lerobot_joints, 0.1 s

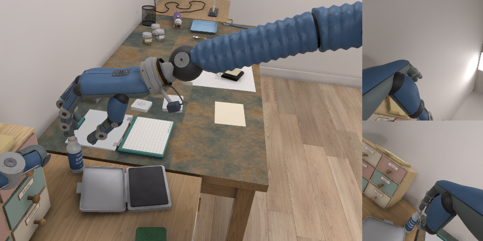R joints 77 -15 66 32 -43 -8 -38, 846 344 122, 25 34 -91, 54 72 42, 31, tips 26 47 198, 37 105 199, 7 103 200, -22 104 194. L joints 148 60 -39 112 -80 88 78, 546 587 401, 65 -76 4, -71 -63 -30, 154, tips 26 17 196, 37 -167 199, 7 -168 200, -22 -169 194. Torso joints 323. Camera 158 574 629, 66 -52 -55, -58 -81 7
{"right_j1.pos": 77.4, "right_j2.pos": -15.2, "right_j3.pos": 66.2, "right_j4.pos": 32.3, "right_j5.pos": -43.2, "right_j6.pos": -8.0, "right_j7.pos": -38.0, "right_grip.pos": 20, "right_thumb_x.pos": 26.3, "right_thumb_y.pos": 46.7, "right_thumb_z.pos": 197.9, "right_index_x.pos": 37.0, "right_index_y.pos": 104.6, "right_index_z.pos": 199.3, "right_middle_x.pos": 7.2, "right_middle_y.pos": 102.8, "right_middle_z.pos": 199.6, "right_ring_x.pos": -21.8, "right_ring_y.pos": 103.9, "right_ring_z.pos": 193.7, "left_j1.pos": 148.2, "left_j2.pos": 60.3, "left_j3.pos": -39.1, "left_j4.pos": 112.0, "left_j5.pos": -80.2, "left_j6.pos": 88.4, "left_j7.pos": 78.3, "left_grip.pos": 100, "left_thumb_x.pos": 26.4, "left_thumb_y.pos": 17.3, "left_thumb_z.pos": 196.4, "left_index_x.pos": 37.1, "left_index_y.pos": -167.0, "left_index_z.pos": 198.5, "left_middle_x.pos": 7.0, "left_middle_y.pos": -167.6, "left_middle_z.pos": 199.6, "left_ring_x.pos": -22.1, "left_ring_y.pos": -168.6, "left_ring_z.pos": 193.6, "t1.pos": 323.4}

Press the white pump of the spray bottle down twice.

{"right_j1.pos": 77.8, "right_j2.pos": -15.9, "right_j3.pos": 64.6, "right_j4.pos": 31.5, "right_j5.pos": -43.0, "right_j6.pos": -8.9, "right_j7.pos": -36.7, "right_grip.pos": 20, "right_thumb_x.pos": 26.3, "right_thumb_y.pos": 47.0, "right_thumb_z.pos": 198.3, "right_index_x.pos": 37.0, "right_index_y.pos": 100.6, "right_index_z.pos": 199.3, "right_middle_x.pos": 7.3, "right_middle_y.pos": 102.9, "right_middle_z.pos": 199.7, "right_ring_x.pos": -21.8, "right_ring_y.pos": 103.8, "right_ring_z.pos": 193.7, "left_j1.pos": 148.2, "left_j2.pos": 60.2, "left_j3.pos": -39.1, "left_j4.pos": 112.1, "left_j5.pos": -80.1, "left_j6.pos": 88.3, "left_j7.pos": 78.3, "left_grip.pos": 100, "left_thumb_x.pos": 26.4, "left_thumb_y.pos": 17.3, "left_thumb_z.pos": 196.4, "left_index_x.pos": 37.1, "left_index_y.pos": -167.0, "left_index_z.pos": 198.5, "left_middle_x.pos": 7.0, "left_middle_y.pos": -167.6, "left_middle_z.pos": 199.6, "left_ring_x.pos": -22.1, "left_ring_y.pos": -168.6, "left_ring_z.pos": 193.6, "t1.pos": 323.1}
